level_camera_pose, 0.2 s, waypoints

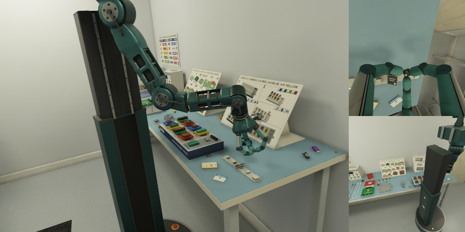R 261 450 784, 26 92 -29, -3 -29 -96, 16, tips 0 -18 136, 13 8 135, -14 8 136. Base. Camera 509, -4 32 95, 99 11 0
R565612446526592471497471404016t500500500i500500500m500500500 B500500500

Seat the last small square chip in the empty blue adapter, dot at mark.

R568610453541585468522457412013t500502499i499499500m502498498
